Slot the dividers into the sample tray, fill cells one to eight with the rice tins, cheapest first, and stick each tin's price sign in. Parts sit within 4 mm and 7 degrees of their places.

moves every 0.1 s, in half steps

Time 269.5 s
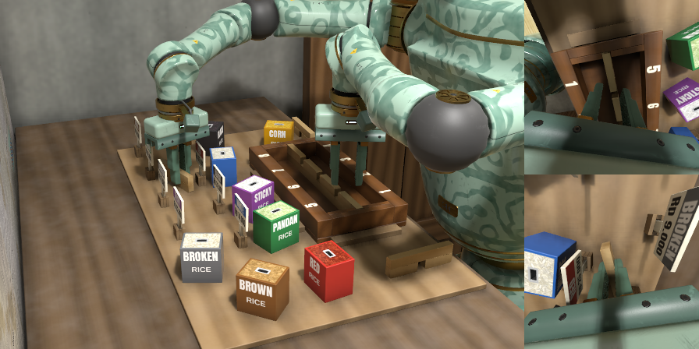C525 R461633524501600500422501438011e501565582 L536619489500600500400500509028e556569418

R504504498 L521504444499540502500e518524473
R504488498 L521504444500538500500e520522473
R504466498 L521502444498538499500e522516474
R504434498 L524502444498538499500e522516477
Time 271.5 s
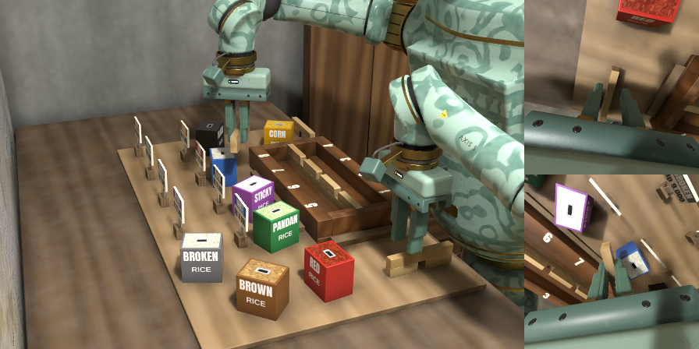C525 R490611519500600500403500523011e503557588 L552623447500600500460501592028e595587389

R545504491500538500500e498526512
R545504491501538498500e498526512 L503502497
R545504491501538498500e499520510
R546502489500538500500
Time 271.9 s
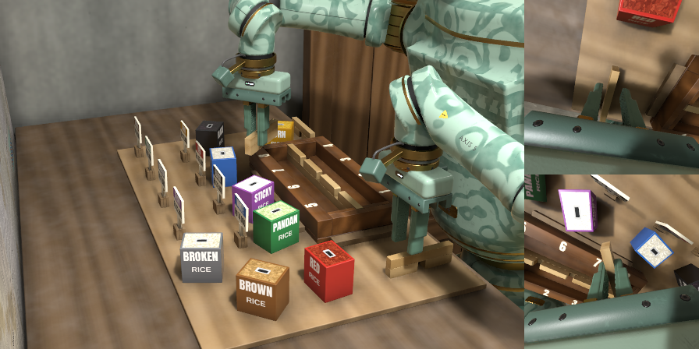C525 R498611517501600501413500549011e502560586 L552623447500600499460501592028e595587389

R546502489500538500500
R545502491500538500500
R543504492500538500500
R545504491500536500500
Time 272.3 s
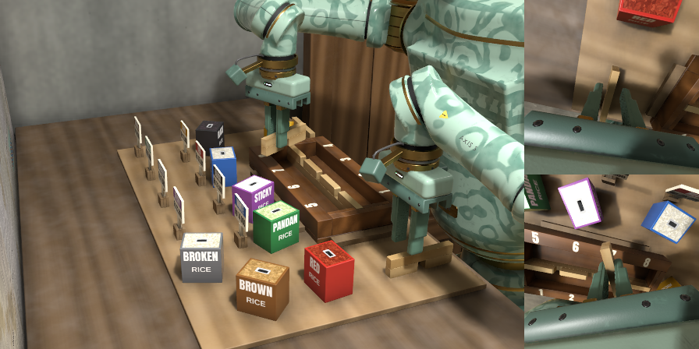C525 R507611516500600500430500571011e501562584 L552623447501600500460501592028e595587389

R545504491500538500500
R545502491500538500500
R545506491501538498500
R542516491501534498500
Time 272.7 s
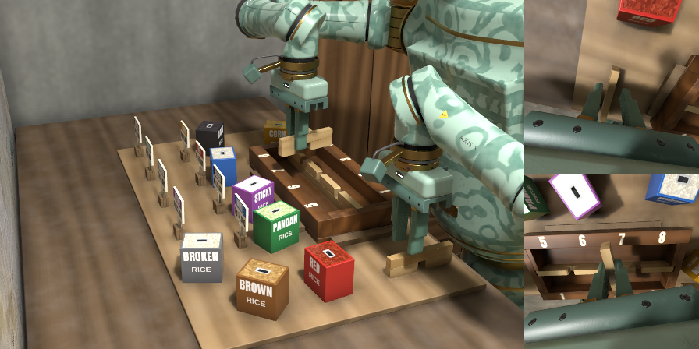C525 R516612514500600501452499588011e501565581 L552623447501600499460501592028e595587389

R536530491500530500500
R524542494500520500500
R514544496500510500500
R507530498
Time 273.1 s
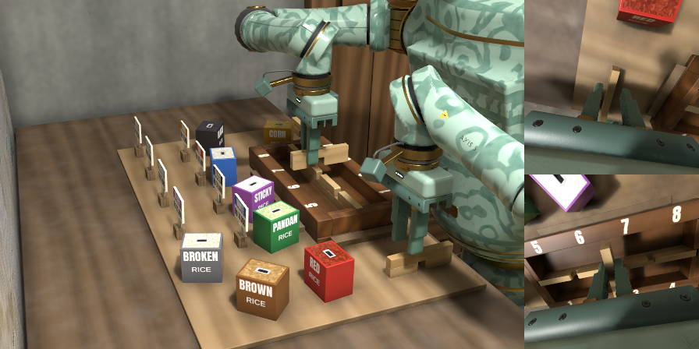C525 R521619513500600501466499594011e500571578 L552623447500600499460501592028e595587389

hold
hold
hold
R502502494
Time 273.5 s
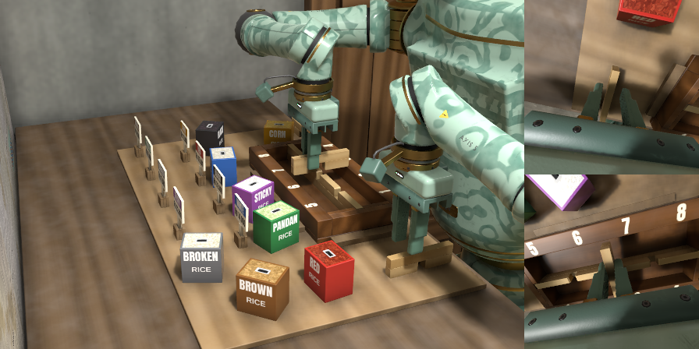C525 R521621513500600501466499594011e500572578 L552623447500600499460501592028e595587389

R505504491497500500500
R506510492
R504516495
R503520497
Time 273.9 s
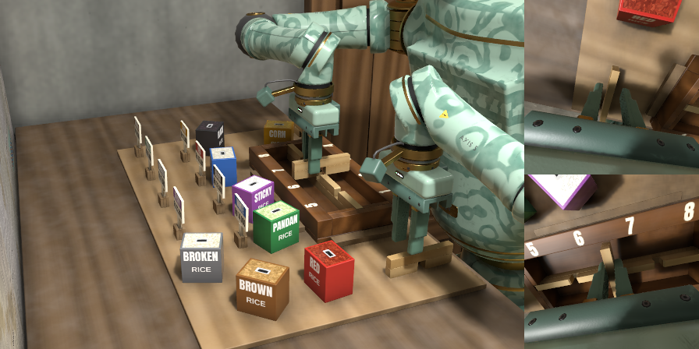C525 R522623512500600499466501594011e500574578 L552623447500600499460501592028e595587389

R501524498
R503528500
R503530500
R503526497
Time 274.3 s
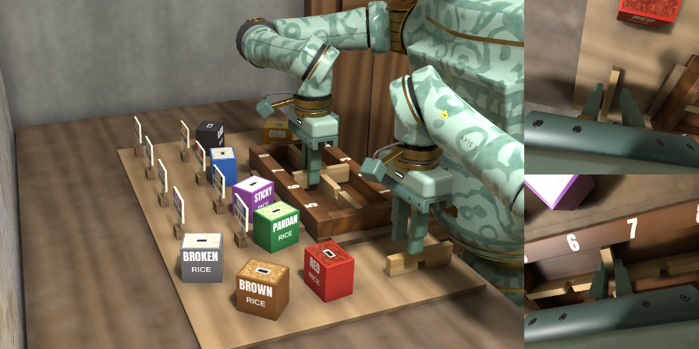C525 R522629513501600500466501594011e501577578 L552623447500600499460501592028e595587389

R503522497
hold
hold
hold
R504508498500500500514 L501516498500502500500
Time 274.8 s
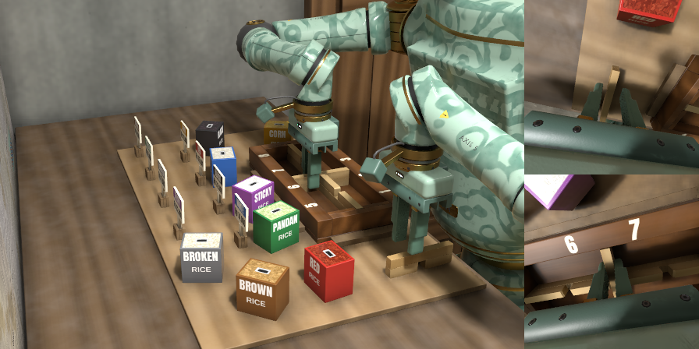C525 R522630512501600500466501594011e501578578 L552623447500600499460501592028e595587389

R503504497 L501528498
R501486498 L501538498
R503460500 L503540497
R503446505499504502500 L503536497
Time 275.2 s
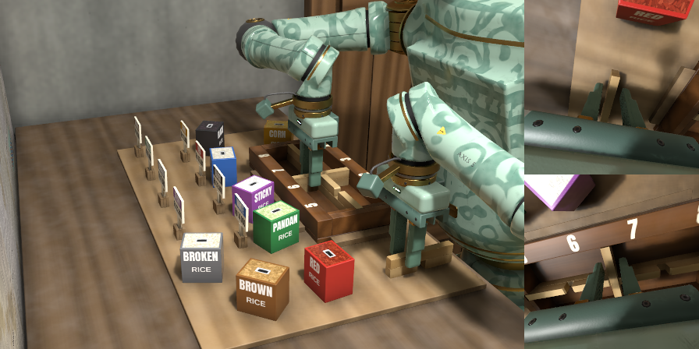C525 R522627513501600500466501594025e501576578 L552629447501600499461501592028e597592390

R503446515498510499503 L503528497502500501472
R502462535497522497500 L501516498
R501480551495532496500
R501494561495538496500
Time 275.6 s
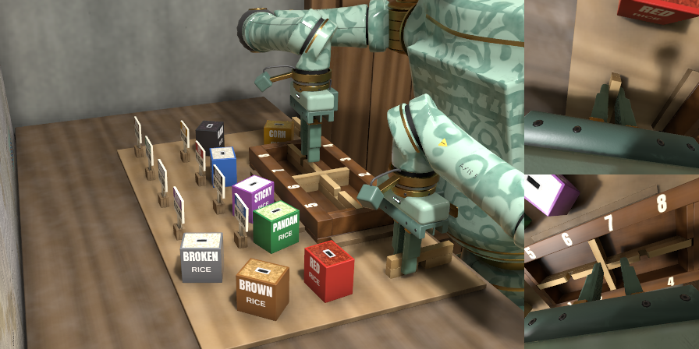C525 R522618519502600497480504598028e501573587 L552632447501600500461501592011e598594390

R500500562495538496500
R502502562495538496500
R502500562495538496500 L503504500
R502500562497538495500 L503488500
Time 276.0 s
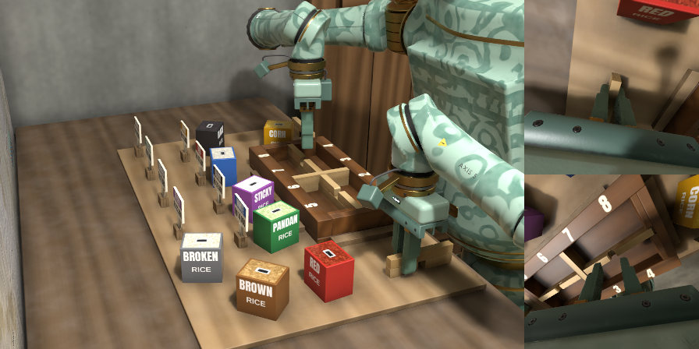C525 R521618533503600492508508599028e507576604 L552632447501600500461501592011e598594390

R502500562497538495500 L500468503
R502500562497538495500 L492450519500502500500
R502500562498538493500 L481446541
R500502562498538493500 L467458567500502500500
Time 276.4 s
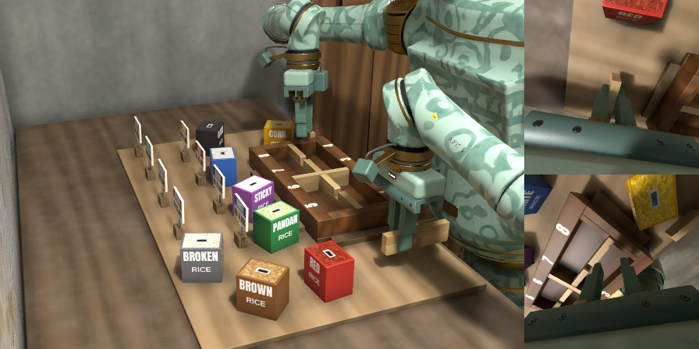C525 R521617547504599488536509593028e517577621 L549623452500600499461501592011e590587391

R501502561498538493500 L459476583500502500500e377476571
R502500562496538492500 L455486590500504500500e381488585
R502500562496538492500 L454490592502504501500
R502498562496538492500 L454490595
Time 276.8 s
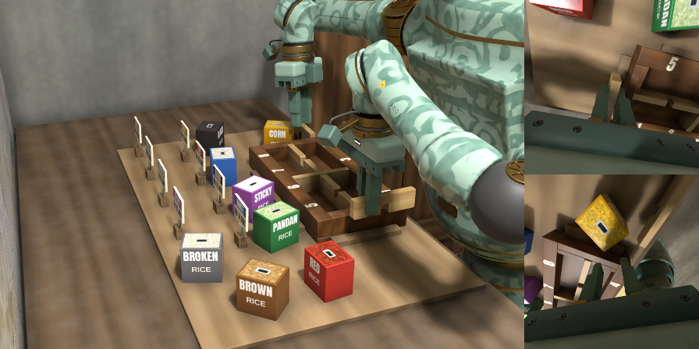C525 R520617560506599484560509579028e533573637 L539619470501600499464502593011e569583404

R504498561496536492500 L455492593502502501500
R501500561496536492500 L458496587502504501500
R501500561496538492500 L460500579e440504596
R502500562498538490500 L471510559
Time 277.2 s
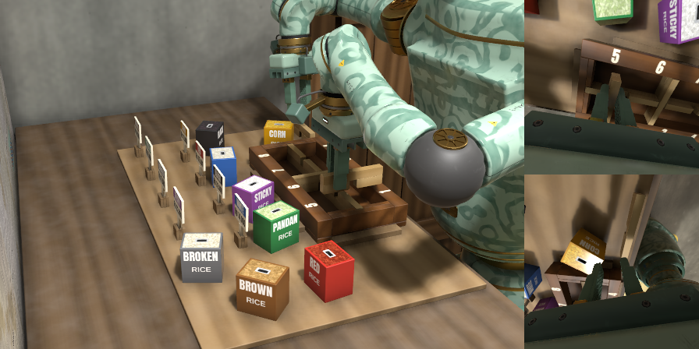C525 R520617574507598480580506560028e551565647 L529618488501600498465502594011e555581421

R504500561498536490500 L482520537
R501504558498536490500 L493516518
R501512551498532490500
R502526538498524493500
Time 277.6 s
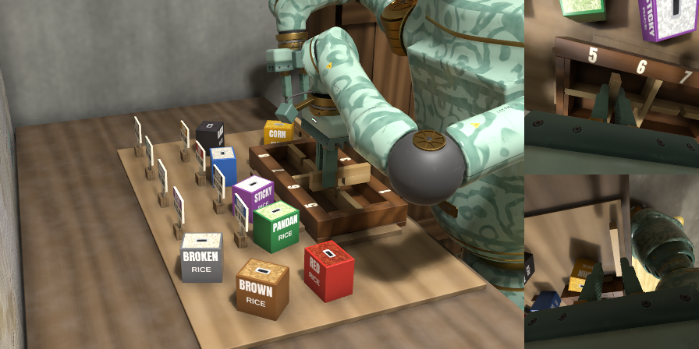C525 R519618586509597476593501537028e567559650 L527620494500600499465501594011e553583426

R502536523501514496500 L503502497
R504526508501506498500
R503510500
hold
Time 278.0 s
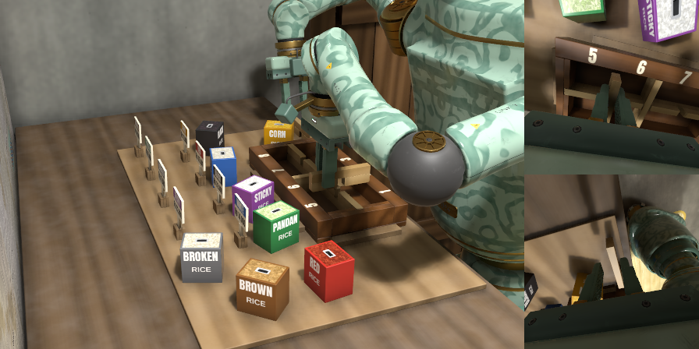C525 R519623590509597475595499531028e569558650 L526620493500600499465501594011e553583426

hold
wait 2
R501500496
hold
hold
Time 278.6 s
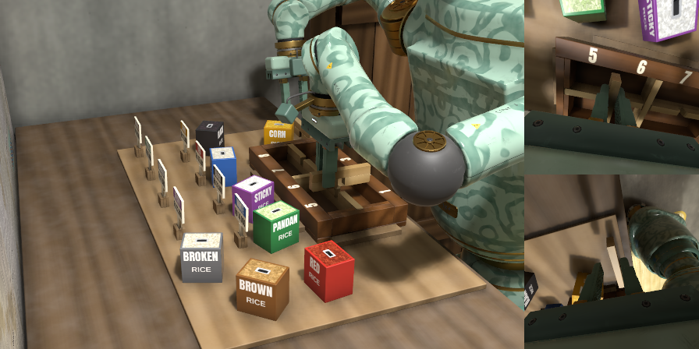C525 R519623589509597476595499531028e569558650 L526620493500600499465501594011e553583426

hold
L503502497500502500500
L503506497
L501512498
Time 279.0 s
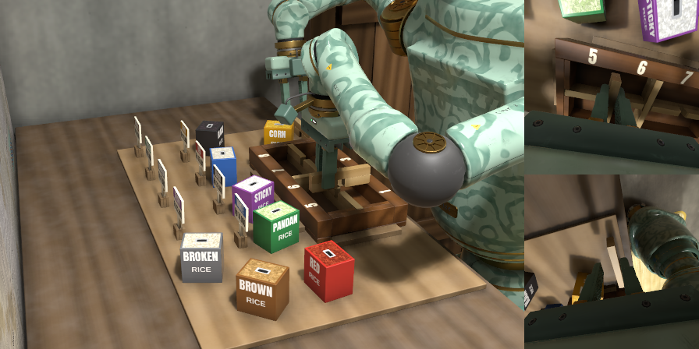C525 R519623589509597476595499531028e569558650 L526621493500600499466501594011e553584426

L501516498
L503520500
L503522497
L504528498
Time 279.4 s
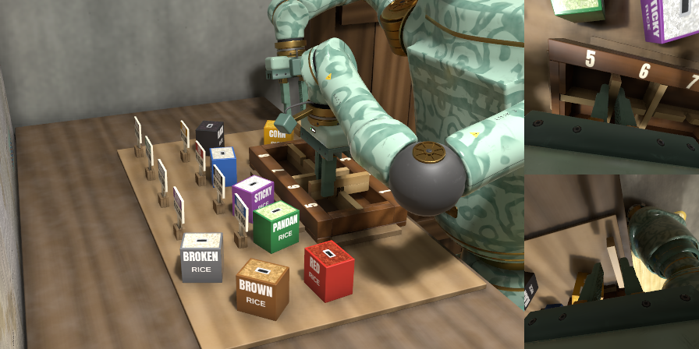C525 R519623589509597476595499531028e569558650 L526625493500600499466501594011e553587426

L503532497
L503528500
L503520500
L504512498
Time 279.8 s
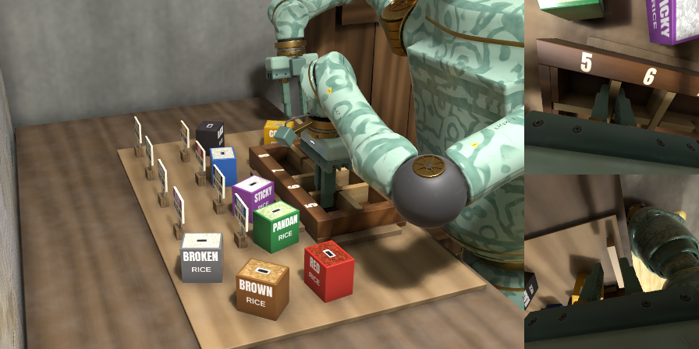C525 R519623589509597476595499531028e569558650 L526630493500600499466501594011e555591427

hold
L503504497
hold
R504502495 L503504497500500500514
R508512494e496508502
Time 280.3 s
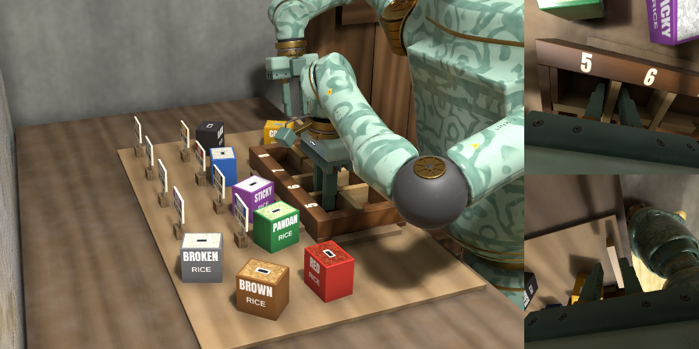C525 R519623589509597476595499531028e569558650 L526630493500600499466501594025e555592427

R511522493e496508502 L504500498
R510530495e492508501 L503482500e488488521
R507536498 L503462500e483472520
R504532498 L501448498
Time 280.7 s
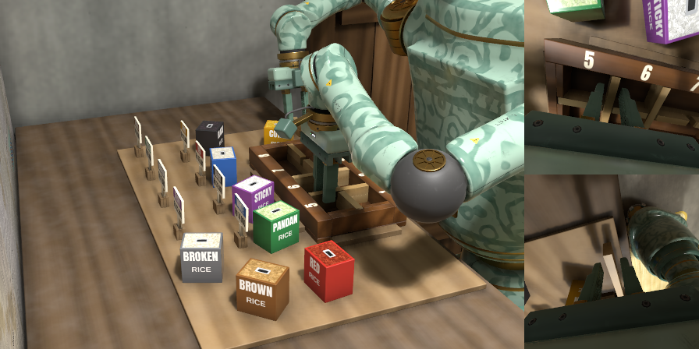C525 R521630589509597476595499531028e568559650 L526625493500600499466501594025e554590427

R503524497500500500472 L498440493500496500540
R503514497 L481440479500486500540
L466448463502474501528
L455470454500466500500
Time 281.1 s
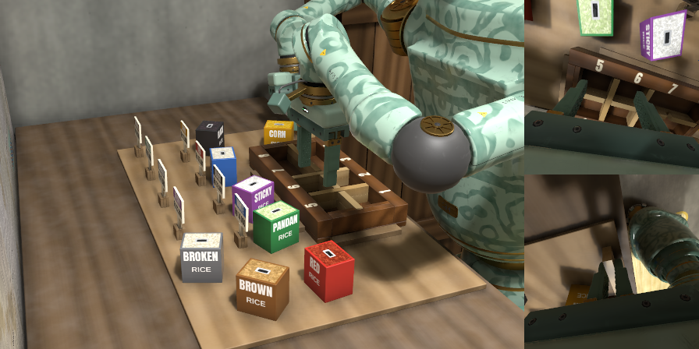C525 R521632589509596475595499531011e567559650 L521613488500600500454500589074e553578424

L452488452500464500500
L450496450500464500500
R503502497 L450498450500464500500e494498510
R503486497 L450498450500464500500
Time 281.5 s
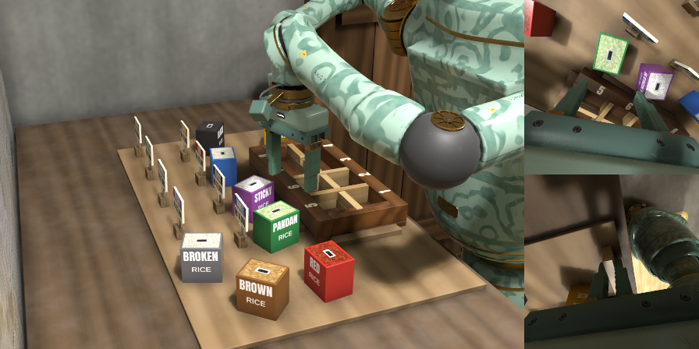C525 R521632589509597475595499531011e567560650 L510612478501600500433501574074e555575421

R503464497 L450500450500462500500
R504436495500498500500 L452496449500462503500
R503422490502494501500 L453498450500464503500
R501430474502484501500 L453498450499464502500
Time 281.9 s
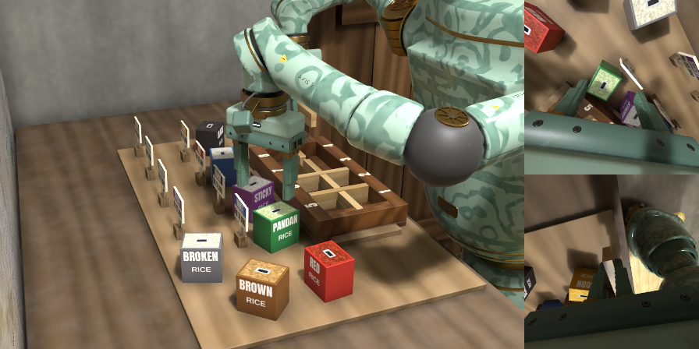C525 R521618588508597477594500534011e569558650 L500611468500600500415500553074e555574419

R498450459503472503500 L450500450500464500500
R497474451503464503500 L450500450500464500500
R497492448503464503500 L453500450499464502500
R497498448503464503500 L455498451499462502500
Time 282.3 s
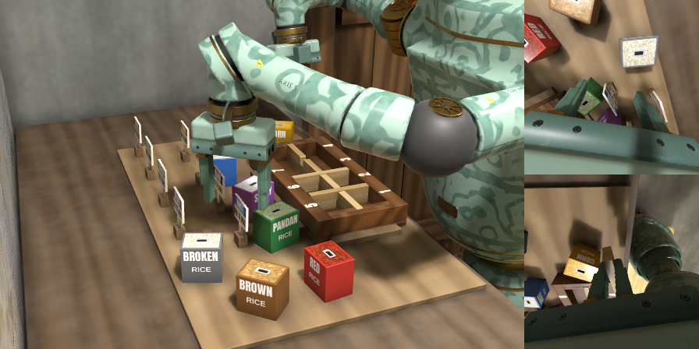C525 R519614578512598482583500556011e556562648 L489611457501600500404501529074e554572422

R496500449503464503500 L453500453500462503500
R496502449503464503500 L456506455500466503500
R496502449503464503500 L464514459499470502500
R499500449502464501500 L476526472499478502500
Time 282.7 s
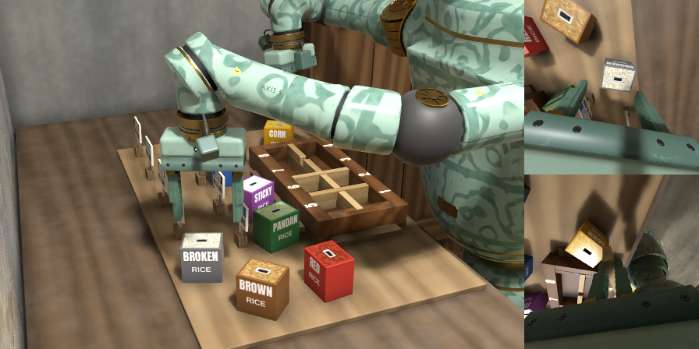C525 R518614569514598487566500575011e539570641 L480612448501600500400501505074e551570427

R497500451502464501500 L489534483499488502500
R497502451502464501500e447518461 L498526493
R497502451502464501500
R497500451501464498500 L507502501502500501500
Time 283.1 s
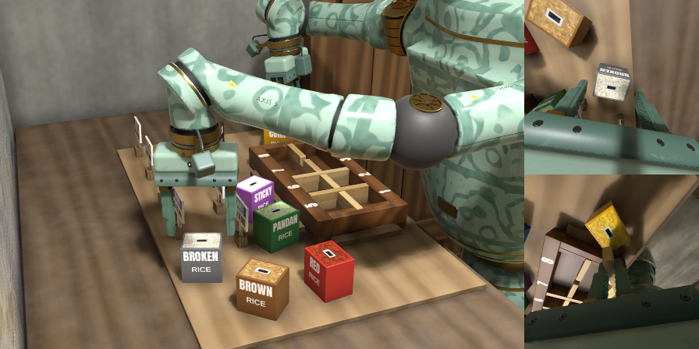C525 R517614559517598492544500590011e526575631 L478616447501600499400501502074e550572429

R499500449501464498500
R497500451501464498500
R497500451501464498500
R497502451500464497500
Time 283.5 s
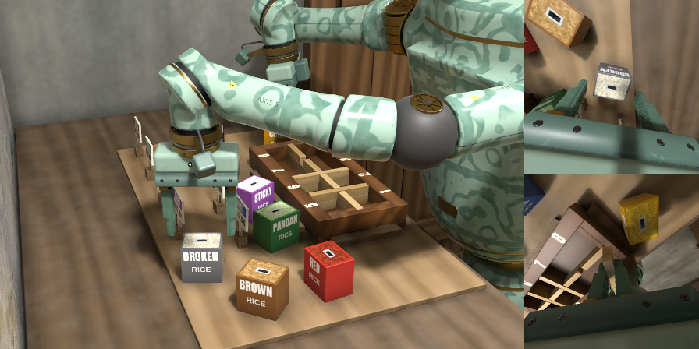C525 R516614549520598498518498598011e515577619 L478616447501600500400501502074e550572428

R497502451500464497500
R497500451500466497500
R497500451500466497500
R497500451498464496500
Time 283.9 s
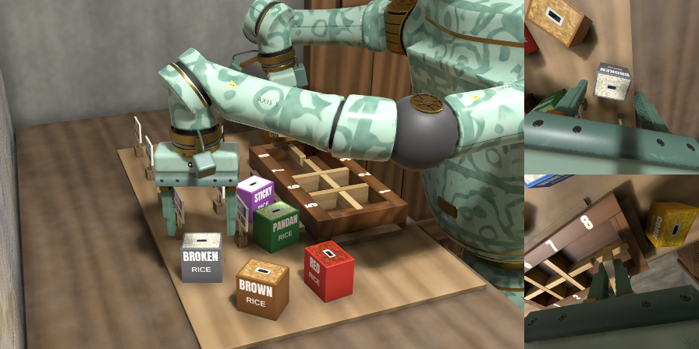C525 R515614539522597504492498600011e508576606 L478616447501600500400501502074e550572428

R497502453498464496500
R499508455498466496500
R498514459498470496500
R499528470500480497500
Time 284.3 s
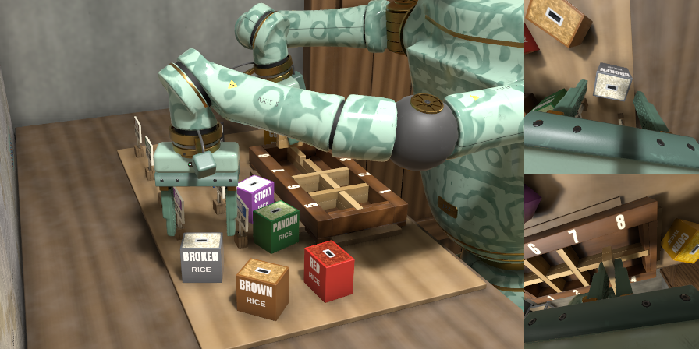C525 R514616531524597509469499595011e503575595 L478616447501600500400501502074e550572428

R500536482498488499500
R502526491
hold
R503500497500500500500
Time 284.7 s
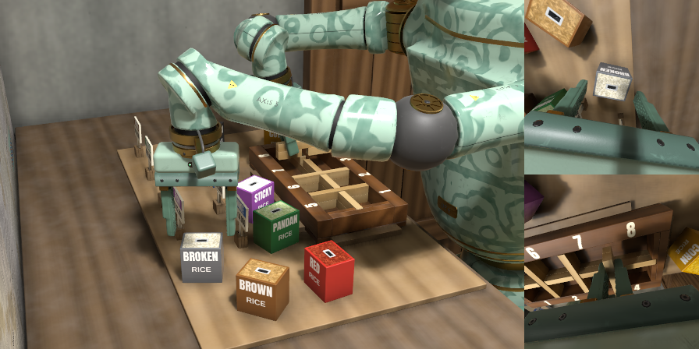C525 R514620529524597509466500594011e503577593 L478616447501600500400501502074e550572428

hold
hold
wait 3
R503502500 L507500501
hold
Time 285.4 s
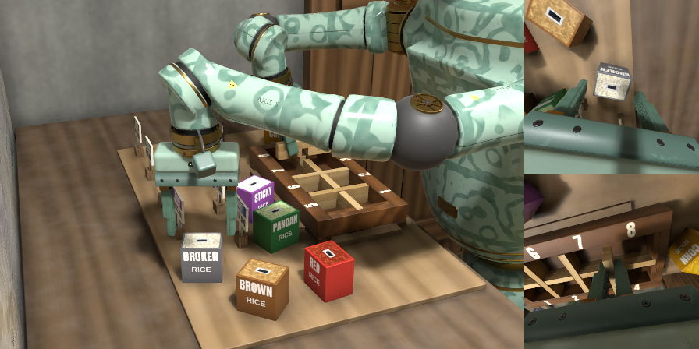C525 R514620529525597509466500594011e503577593 L478616447501600500400501502074e550572428

hold
R504500498
hold
R504500498
R506500500
R506504500503500500500
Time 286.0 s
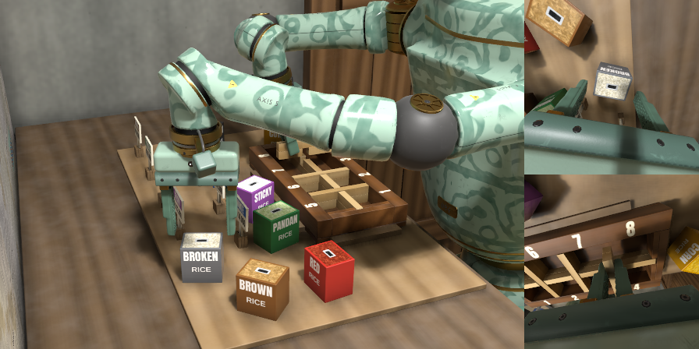C525 R514620529525597509466500594011e503577593 L478616447501600500400501502074e550572428

R504512498
R503518497
R504522498
R504526498
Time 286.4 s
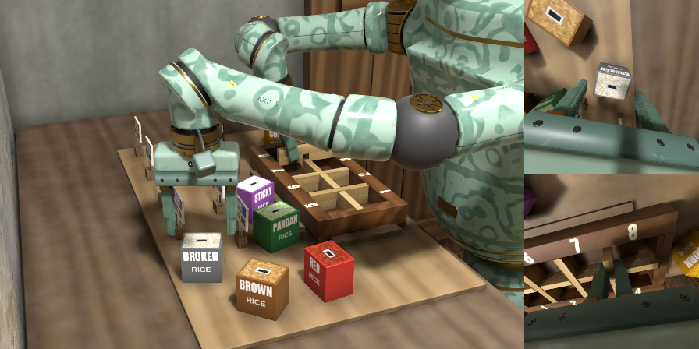C525 R514624529525596510466499594011e503579593 L478616447501600500400501502074e550572428

R504530498
R501528498
R501524498
R501516498
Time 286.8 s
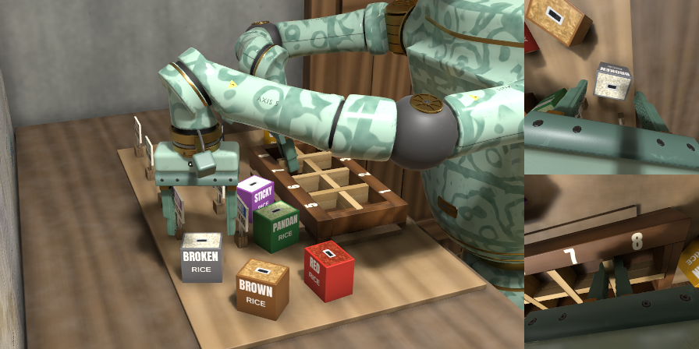C525 R514629529525596510466499594011e504582593 L478616447501600500400501502074e550572428

R504508498
hold
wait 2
R503502497500500500514 L507512498499498502500
R503498497 L507522498
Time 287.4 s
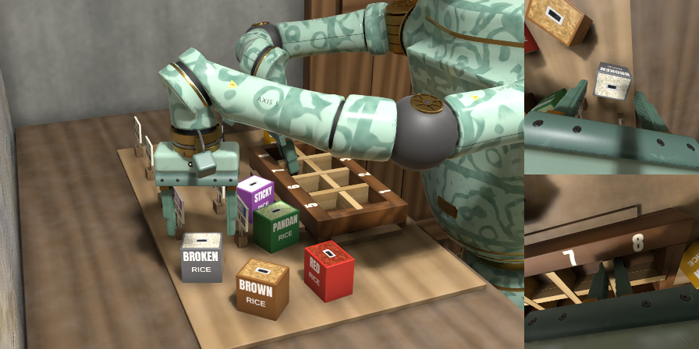C525 R514630529525596510466499594023e504582594 L478617447500600500400500501074e550573428

R504482498 L504530498
R504462501500498500500 L506532500
R504456508499492502500 L507530501
R501458517496486502540 L507524498500500500460
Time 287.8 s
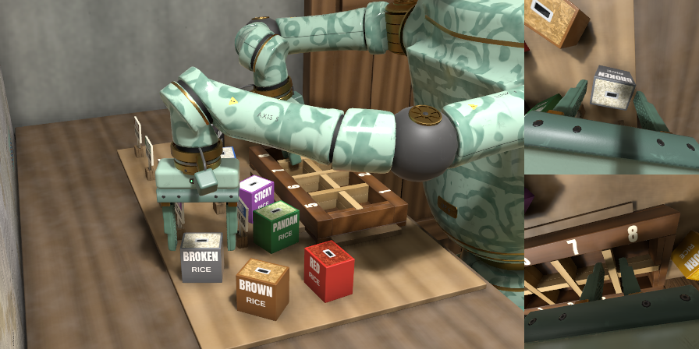C525 R514623530524596510464499593025e503578594 L478623447500600499400500501074e551576428

R498470530493476505540 L506514500500500500460
R496482539490468505519 L507506501500500500460
R497492544490464505500 L507502501502500501490
R495492543490462505500 L507502501502500501490
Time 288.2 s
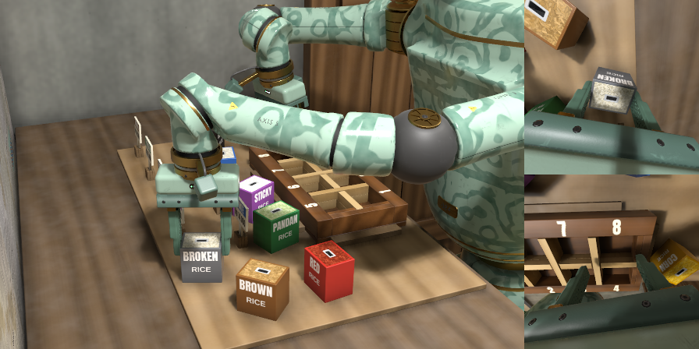C525 R513619538519598508445504584074e506573603 L478625447500600499400500501058e551577429

R497492544492462506500 L506502500500500500490
R497492544492462506500 L506500500
R495492546492464506500 L507484501
R495492543492464506500 L508460499
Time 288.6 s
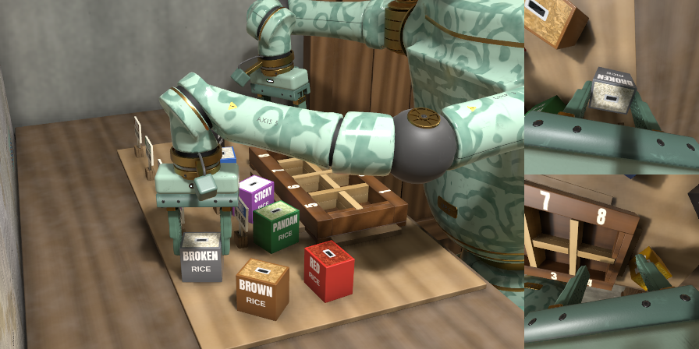C525 R511617548513599506424506565074e511570614 L478624447501600499400501501058e550577429

R497490544494464508500 L508430499
R498490546494462508500 L512412502502502501500
R497492544495462509500 L528410513500512500500
R498492543496464507500 L547422524500522500500
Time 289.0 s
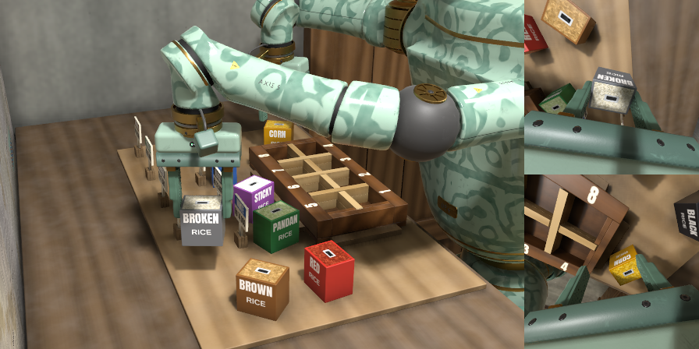C525 R510615558507600503409505542074e519568625 L480607448500600499400500504058e551568427

R498494540496464507500 L563454534500530500500
R497498537496468507500 L572484542500536500500
R498510530498474506500 L576500546501538498500
R499518520499482504500 L579504546501540498500
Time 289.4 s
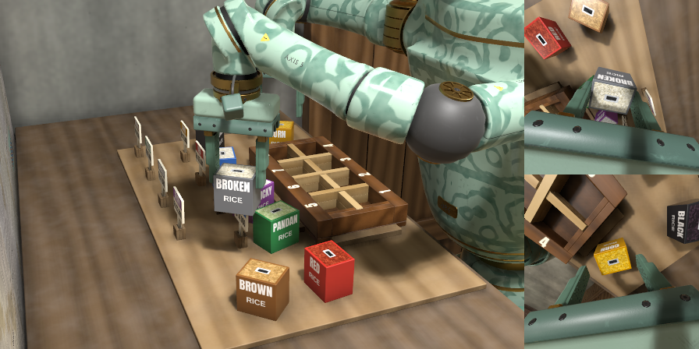C525 R509615566501600500402501520074e527567633 L493601457499600499404499528058e555566419

R501516508 L579506543500540497500
L578506545500538497500
L578504545501538498500
L579504546501540498500
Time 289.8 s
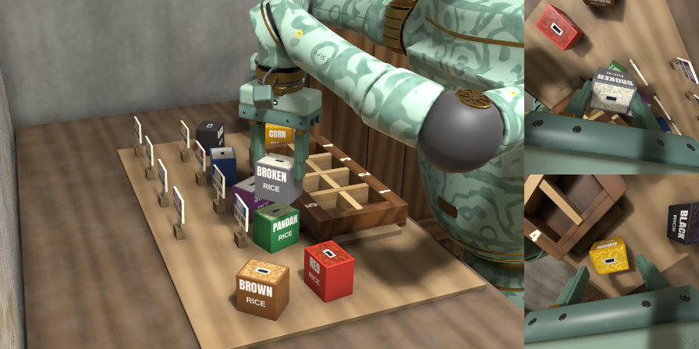C525 R508617567500600500401500516074e529568634 L508602467499600499415500553058e559567414

L579506546500540497500e487508518
L578506547500538497500
L576506546501538498500
L578504545501540498500
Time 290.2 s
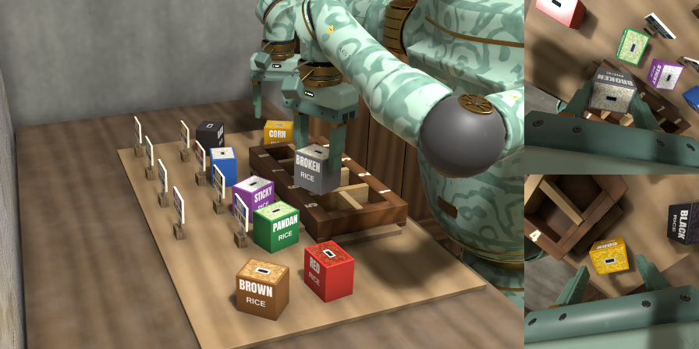C525 R508617567500600500401500516074e529568634 L523603477499600499433501575058e559568414

L579506546501540498500
L578508547501538498500
L570518544501536498500e474518543
L560532535500530500500e474532543
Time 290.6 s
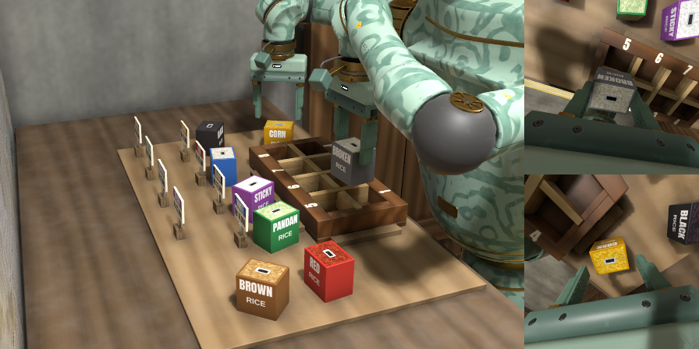C525 R508617567500600500401500516074e529568634 L538605486500600499456501590058e557569417

L542544522500520500500
L522546511501510498500
L510528503501504498500
hold
